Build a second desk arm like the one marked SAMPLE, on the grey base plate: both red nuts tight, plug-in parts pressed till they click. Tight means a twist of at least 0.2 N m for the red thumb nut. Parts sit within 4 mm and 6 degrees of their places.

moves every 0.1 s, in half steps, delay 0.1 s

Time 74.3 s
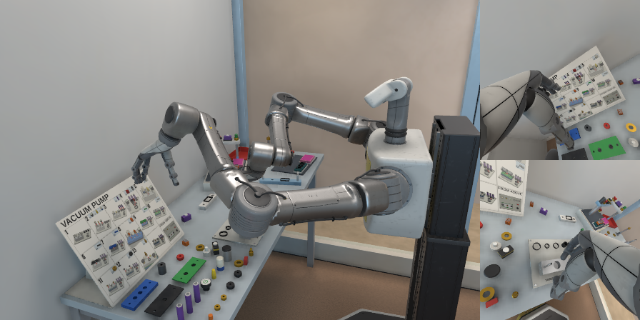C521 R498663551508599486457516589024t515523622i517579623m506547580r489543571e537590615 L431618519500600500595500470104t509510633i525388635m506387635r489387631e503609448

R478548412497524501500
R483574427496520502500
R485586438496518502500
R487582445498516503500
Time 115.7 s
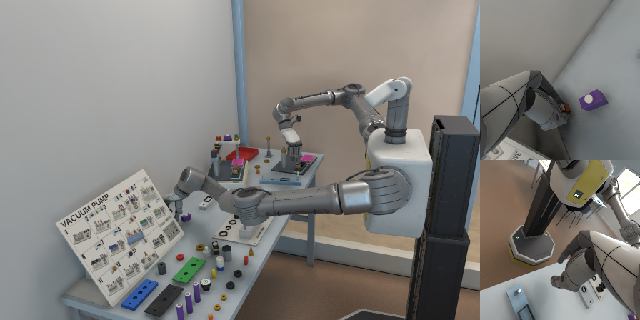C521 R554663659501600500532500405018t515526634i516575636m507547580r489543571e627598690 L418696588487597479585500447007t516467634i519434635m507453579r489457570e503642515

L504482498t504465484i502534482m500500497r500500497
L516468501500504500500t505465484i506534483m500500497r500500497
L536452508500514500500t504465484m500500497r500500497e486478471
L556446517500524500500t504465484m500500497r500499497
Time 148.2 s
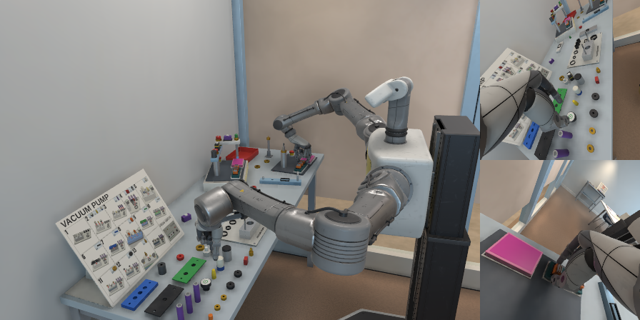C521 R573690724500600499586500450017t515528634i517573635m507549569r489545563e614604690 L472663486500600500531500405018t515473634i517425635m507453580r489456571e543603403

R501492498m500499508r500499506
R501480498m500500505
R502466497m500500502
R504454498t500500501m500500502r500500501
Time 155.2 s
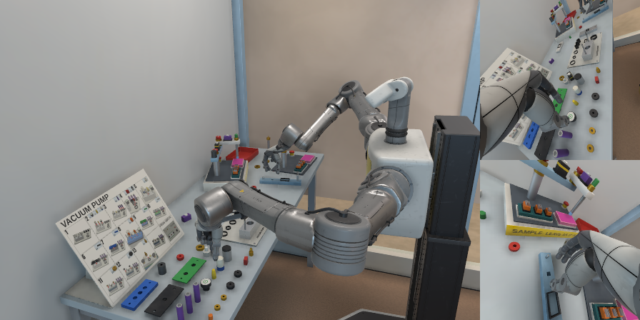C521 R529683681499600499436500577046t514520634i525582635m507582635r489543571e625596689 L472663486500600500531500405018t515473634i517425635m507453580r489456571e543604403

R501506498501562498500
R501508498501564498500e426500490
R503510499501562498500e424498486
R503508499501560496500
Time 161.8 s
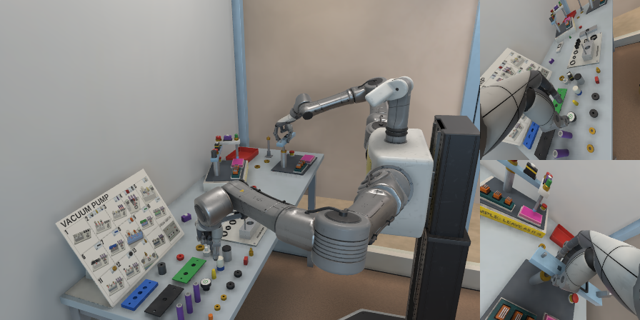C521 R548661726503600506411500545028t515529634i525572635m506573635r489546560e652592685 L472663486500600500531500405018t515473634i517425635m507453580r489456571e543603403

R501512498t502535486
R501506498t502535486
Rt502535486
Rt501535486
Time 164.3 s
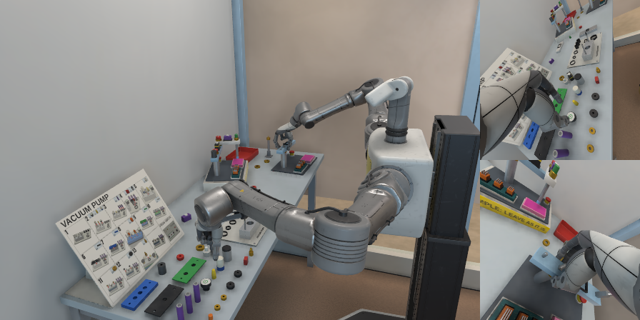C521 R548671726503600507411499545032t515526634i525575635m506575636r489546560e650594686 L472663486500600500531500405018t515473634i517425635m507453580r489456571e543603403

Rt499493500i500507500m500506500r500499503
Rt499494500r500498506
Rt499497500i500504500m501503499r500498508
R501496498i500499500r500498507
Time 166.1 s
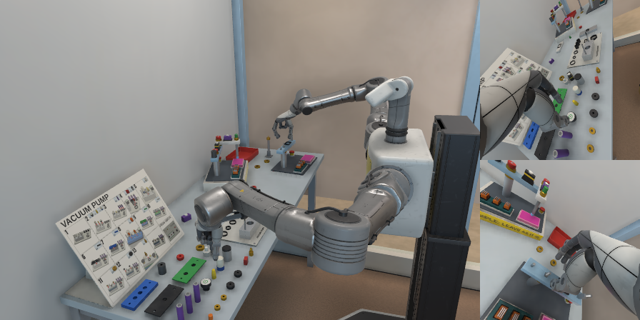C521 R548655726503600507410500545043t514521634i525580635m507581635r489543571e653592684 L472663486500600500531500405018t515473634i517425635m507453580r489456571e543603403

Rt497482502i495521502m498476478
Rt496474500i493525499m499470458
Rt497477497i494520496m501480454
Ri495511497m501493471
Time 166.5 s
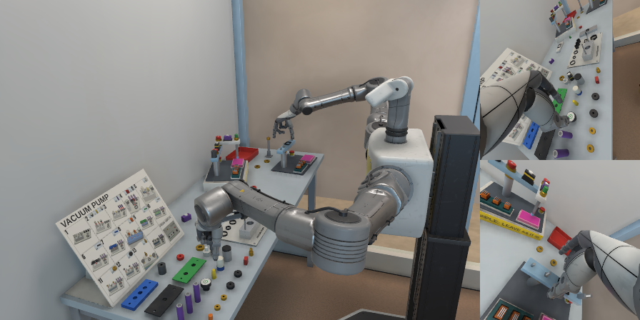C521 R548655726503600507411500545063t510499635i520605637m506550601r489543571e653592684 L472663486500600500531500405018t515473634i517425635m507453580r489456571e543603403

Rm501499489
Rm500499497
Rt500499500
hold
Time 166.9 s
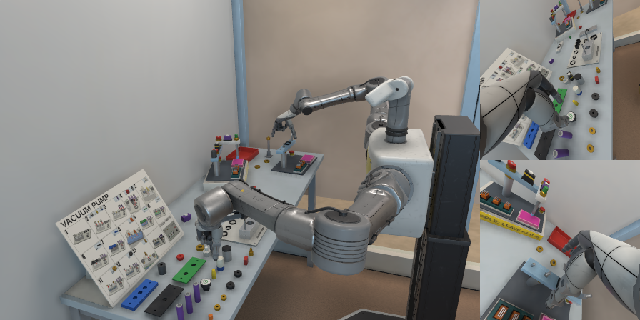C521 R548655726503600507410500545073t509490633i516613634m507547581r489543571e653592684 L472663486500600500531500405018t515473634i517425635m507453580r489456571e543603403

R500498500t501504501i500495501m500500499
R495500507498500499500t501508501i500491501
R487502518497500498500t502510501i500489501
R469508537493502495500t502510500i500490500
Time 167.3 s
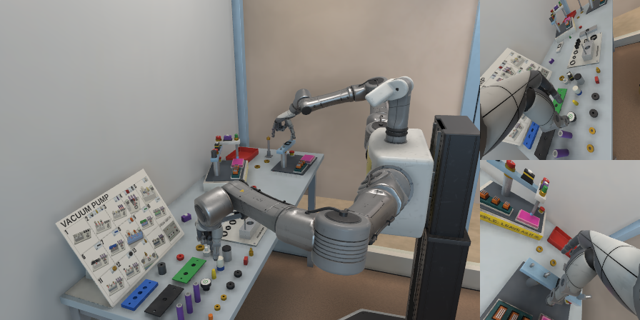C521 R547655727503600506411500545064t510496634i516605635m506547580r489543571e652592685 L472663486500600500531500405018t515473634i517425635m507453580r489456571e543603403

R453514557491502492500t502510500i500490499
R442528569491502489500t502510496i500490495
R439540574491502489500t502510493i500490492
R448562564491504492500t502510491i500490490
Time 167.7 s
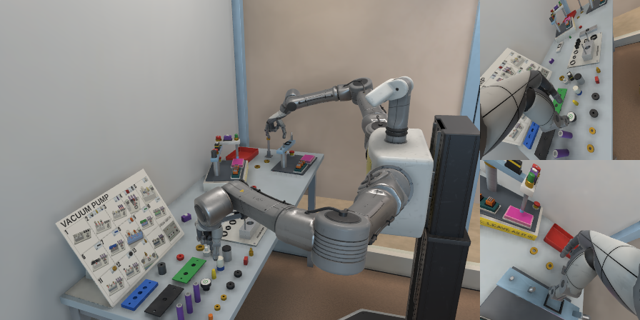C521 R537660739510599499411510545043t512509632i516590632m506547580r489543571e636593688 L472663486500600500531500405018t515473634i517425635m507453580r489456571e543603403

R460582547495502494500t502509492i500491493
R473594535498502496500t501504495i500496496e414546501
R482592526499502497500i500496499
R486578520499502497500t500500499i500498500
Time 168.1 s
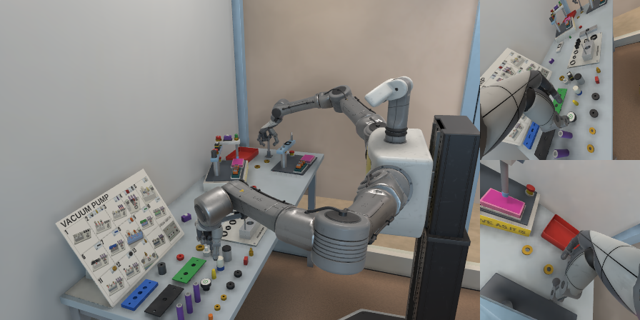C521 R529678749515599493413516546029t514519623i517581623m506547580r489543571e614601689 L472663486500600500531500405018t515473634i517425635m507453580r489456571e543603403

R488566514t500501499
R493544510501500498500t500503500
R498526506t500500501i500499500
R499510502500500500500t500504500i501494499m500500499r500500499
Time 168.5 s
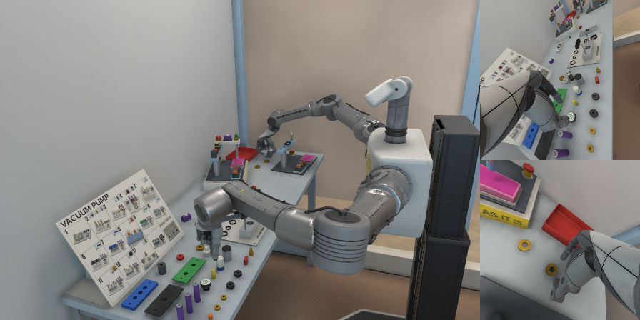C521 R527689752516598492413518546027t515519622i517579624m506547580r489543571e604610689 L472663486500600500531500405018t515473634i517425635m507453580r489456571e543603403

Rt500501500i500500499m501500500r500501500
R501498498t500501499i500499499
Rt500501500i499503501m500500501r500500501
Ri500502501
hold
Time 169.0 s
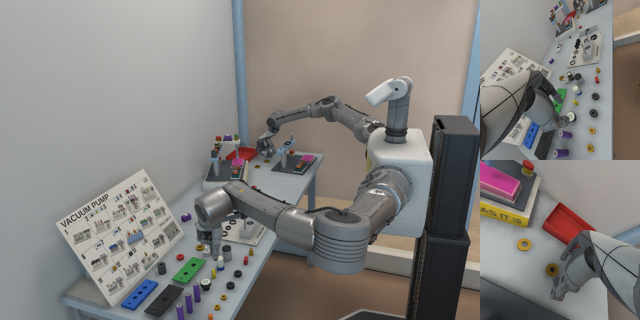C521 R527691752516598492413518546024t515522622i517578624m507547580r489544572e603611689 L472663486500600500531500405018t515473634i517425635m507453580r489456571e543603403

R501498498
R501506498
R502514497
R502526497
R501536496
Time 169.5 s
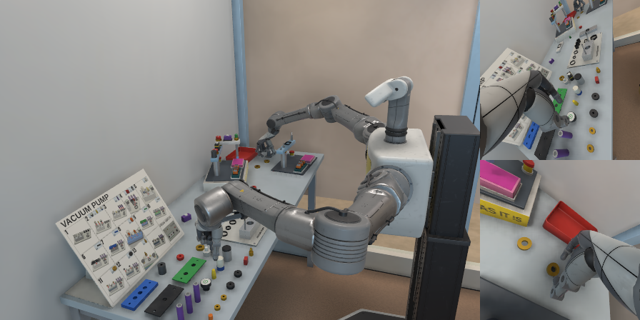C521 R527693752516598492413518546024t515522622i517579624m507547581r489543572e603612689 L472663486500600500531500405018t515473634i517425635m507453580r489456571e543603403

R501532496
R501518498
R503506499
hold
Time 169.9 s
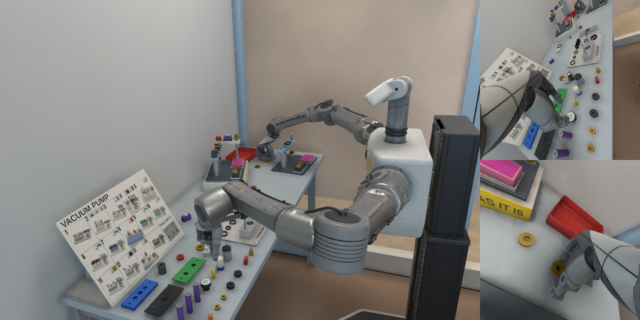C521 R526699752516598492413518546024t515522622i517578623m507547581r489543572e601616689 L472663486500600500531500405018t515473634i517425635m507453580r489456571e543603403

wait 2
Rt501503500i500498501
R504502498t501505500i500496501
Rt501505500
Rt501505500i501495500
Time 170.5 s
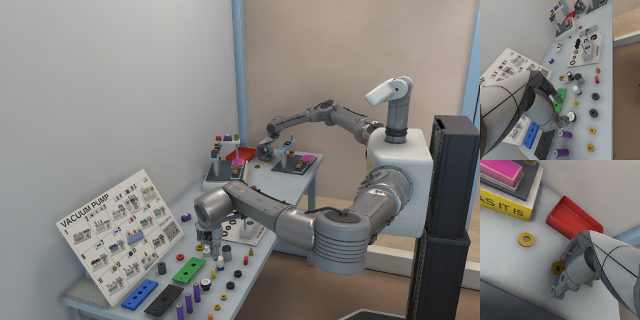C521 R526699752516598492413518546021t515525622i517577623m507547581r489543572e601616689 L472663486500600500531500405018t515473634i517425635m507453580r489456571e543603403

Rt501505500i501495500
Rt501505500
Rt501505500i500496501
Rt500503499i500498500m500500499r500500499
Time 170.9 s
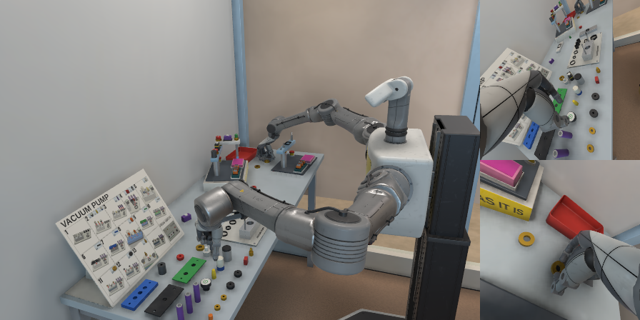C521 R527699752516598492413518546013t516530623i518572623m507547581r489543572e601616689 L472663486500600500531500405018t515473634i517425635m507453580r489456571e543603403

Rt500506498i500494498m500500497r500500497
Rt501510496i502491496m500500496
R501496498t501510497r500500497
R501486498t501511497i502491497m500500497r500500497
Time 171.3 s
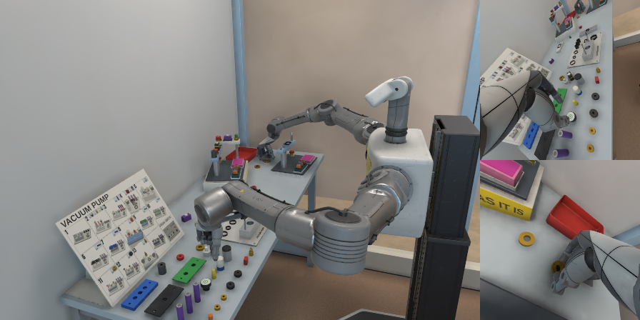C521 R527699752516598492413518546012t516531622i518571623m507547578r489543569e601616689 L472663486500600500531500405018t515473634i517425635m507453580r489456571e543603403

R503468495t501511497m500500497r500500497e504478498
R511444488500498500500t501511497m500500497r500500497e519460501
R519422479500494500500t501511496m500500497r500500497e537448503
R525410471500492500500
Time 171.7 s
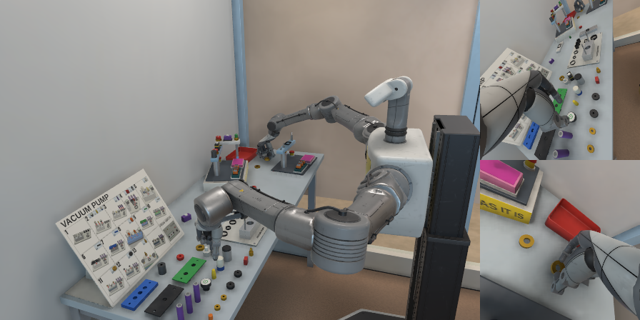C521 R527694751516598492413518546012t516531623i519570623m507547574r489544566e604611689 L472663486500600500531500405018t515473634i517425635m507453580r489456571e543603403

R528404466500490500500t501511496m500500497r500501497
R530402465499488502500
R534406458497486501500t501511496m500500497r500501498
R544418448498484499500
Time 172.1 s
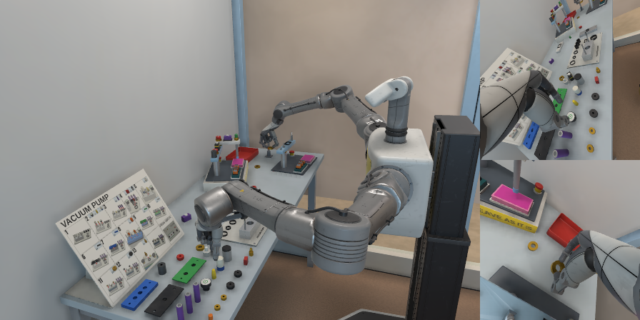C521 R532675745516599494410517539012t516531623i519571623m507547571r489544562e617600690 L472663486500600500531500405018t515473634i517425635m507453580r489456571e543603403

R551432441498482499500t501511496m500501498r500501499
R555450438498480499500
R551468441498482499500
R539486451498484499500t501511496m500501499r500501499
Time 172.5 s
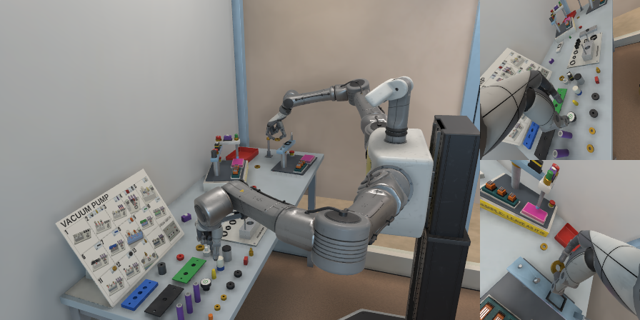C521 R542661734517599496406517528012t516531623i519571623m507548568r489545561e634593688 L472663486500600500531500405018t515473634i517425635m507453580r489456571e543603403

R527500465498488499500
R515510481
R506510495
R501506498497500501500
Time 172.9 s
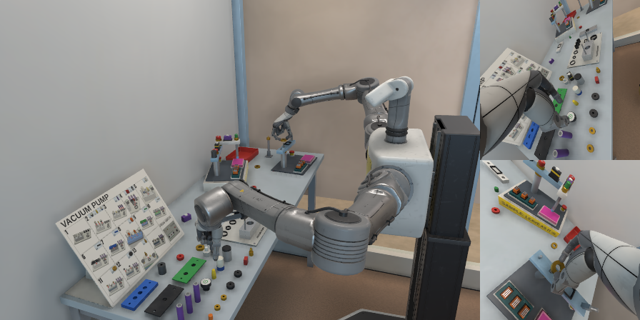C521 R548660726517598498404517520013t516531623i519571623m507549567r489546560e642592687 L472663486500600500531500405018t515473634i517425635m507453580r489456571e543603403

R501502498
hold
hold
R501502498501500496500
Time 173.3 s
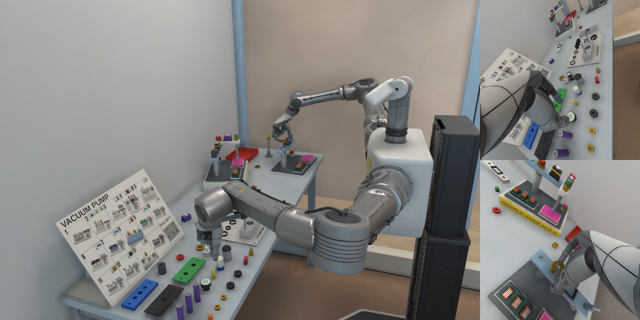C521 R548662726517598497404517520013t516531623i519571623m507549567r489546560e642593687 L472663486500600500531500405018t515473634i517425635m507453580r489456571e543603403

R501506498500500490500
R500510500
R500510500501500496500
R501516498
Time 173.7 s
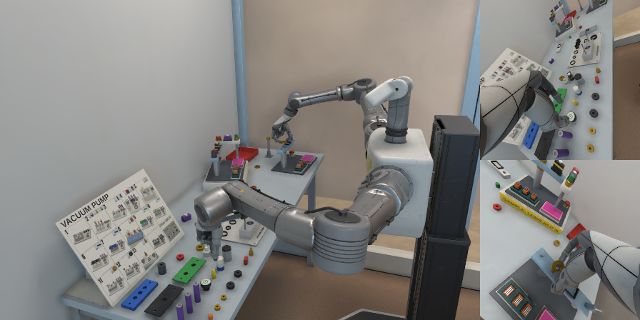C521 R548664727522598496404522520013t516531623i519571623m507549567r489546560e640593687 L472663486500600500531500405018t515473634i517425635m507453580r489456571e543603403

R502520497
R504518498
R501514498
R501512498
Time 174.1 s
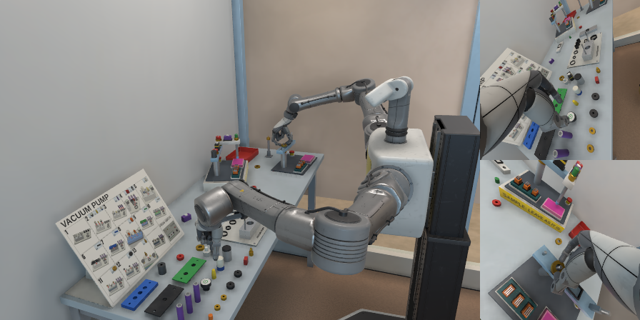C521 R548668727522597497405523520013t516531623i519571623m507549567r489546560e639594688 L472663486500600500531500405018t515473634i517425635m507453580r489456571e543603403

R501510498
hold
Ri500492498
hold
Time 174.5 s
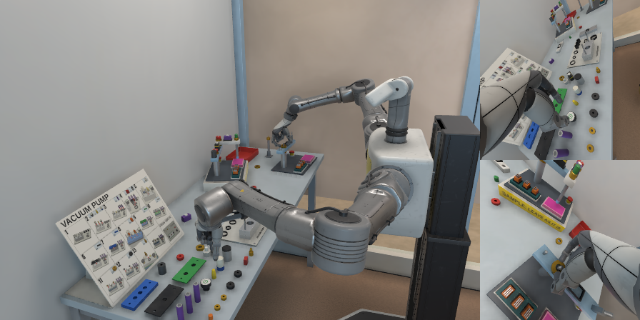C521 R548669727522597497405522520013t516531622i519571623m507549567r489546560e639594688 L472663486500600500531500405018t515473634i517425635m507453580r489456571e543603403

hold
R503498499
R502494501
hold
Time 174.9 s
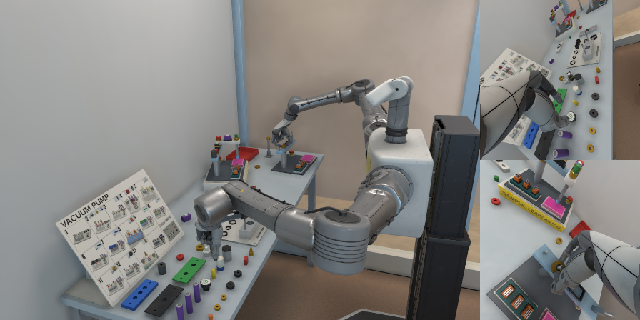C521 R548669727522597497405522520013t516531622i518571623m507549567r489546560e639594688 L472663486500600500531500405018t515473634i517425635m507453580r489456571e543603403

hold
R503500499
R503502499
R501502498
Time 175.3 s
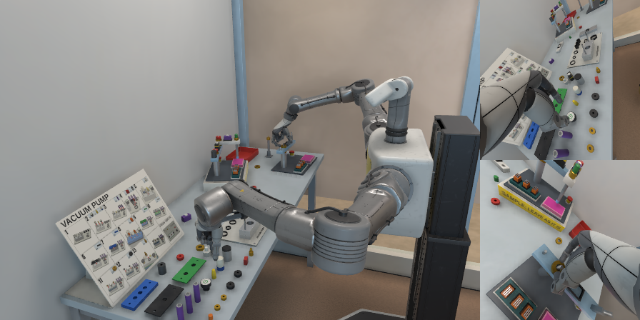C521 R548669727522597497405522520013t516531622i518571623m507549567r489546560e638594688 L472663486500600500531500405018t515473634i517425635m507453580r489456571e543603403

hold
hold
Rt501509497i501494498
Rt500503499i500498499
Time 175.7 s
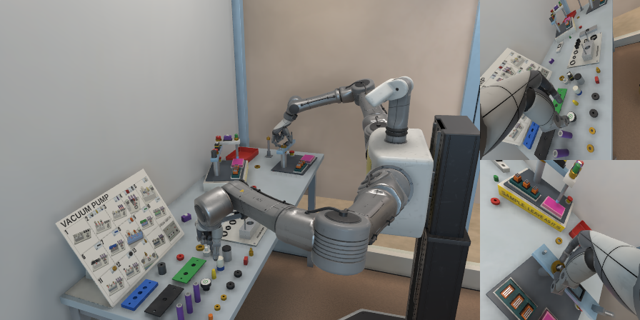C521 R548669727522597497405522520013t516531622i518570623m507549567r489546560e638594688 L472663486500600500531500405018t515473634i517425635m507453580r489456571e543603403

Rt500499500i500501500
hold
Rt500499500i500502501
R503500499t500499500
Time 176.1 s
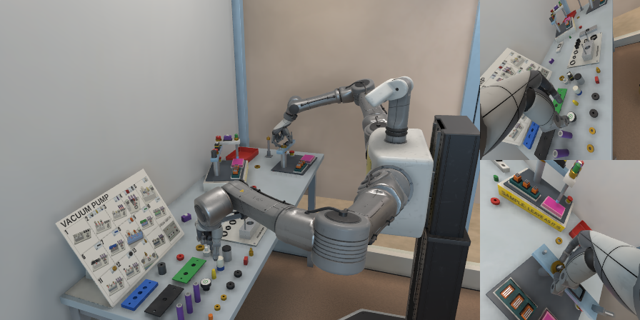C521 R548669727522597497405522520014t516530623i518571622m507549567r489546560e638594688 L472663486500600500531500405018t515473634i517425635m507453580r489456571e543603403

Rt499497500i499504501
Rt499495500i498508501m500499504r500499503
Ri498509501m500498507r500499506
Ri499509502m500499509r500499506
R500498500i499505501m500499508r500499506
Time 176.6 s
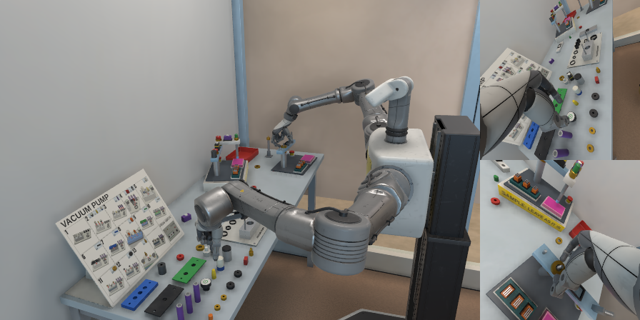C521 R548669727522597497405522520020t515525623i517576622m507547571r489545563e638594688 L472663486500600500531500405018t515473634i517425635m507453580r489456571e543603403

R501486498i500499500m500500505r500499505
R499472494i500497500m500500503r500499504
R491458482501508503500
R479456464502518504500
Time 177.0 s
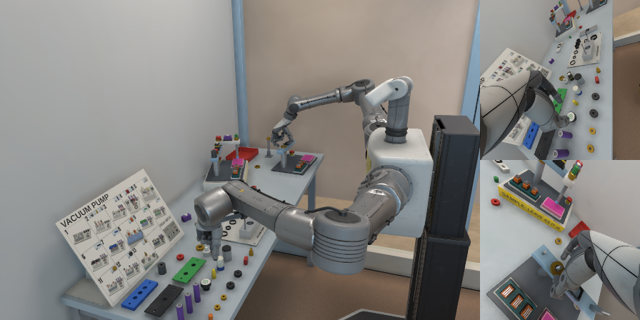C521 R548667727522597497405522520022t515524623i517579624m507547579r489544570e639594688 L472663486500600500531500405018t515473634i517425635m507453580r489456571e543603403

R465476439503530507500m500500501e499488497
R452502422503538507500
R446526413504542508500
R446542413507544507500
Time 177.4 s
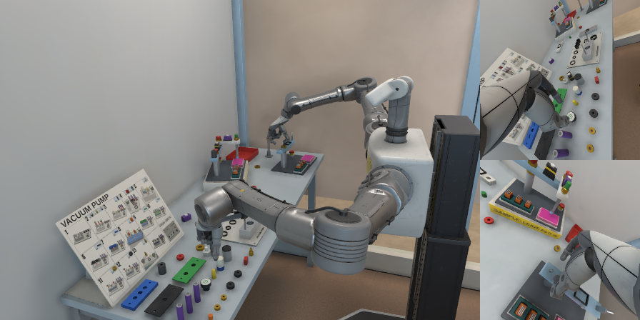C521 R540662716517598494410518539022t515524623i517578624m507547580r489544571e639592687 L472663486500600500531500405018t515473634i517425635m507453580r489456571e543603403

R447548412506544509500
R447548412506544509500
R447546415507544507500
R446546413507544507500e402518500
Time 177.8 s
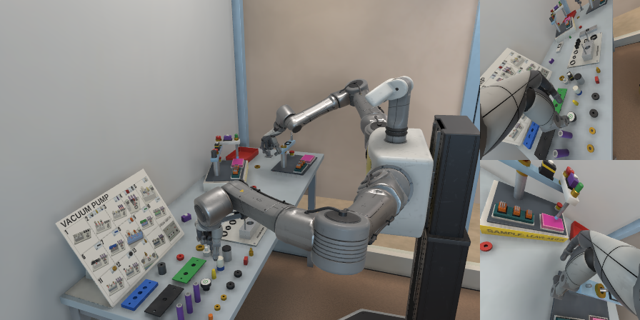C521 R530671700512599495423512563022t515524623i517578624m507547580r489544571e629595689 L472663486500600500531500405018t515473634i517425635m507453580r489456571e543603403

R446548413507544507500
R447546415507544507500
R449546419505540506500
R453540424505538506500
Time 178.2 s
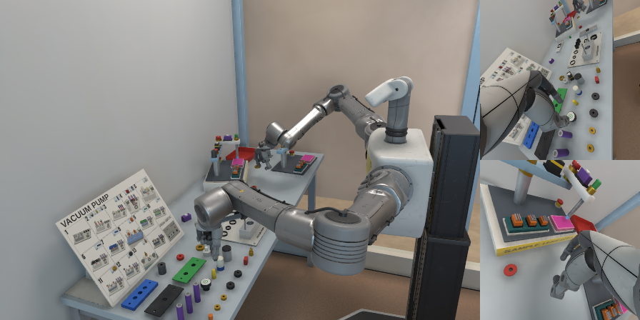C521 R517682680505600498450504586022t515524623i517578624m507547580r489544571e608600688 L472663486500600500531500405018t515473634i517425635m507453580r489456571e543603403

R461534437505532506500e400530469
R471526451505524503500e422524472
R481516467503516502500e447512478
R491510482502510501500e469508486
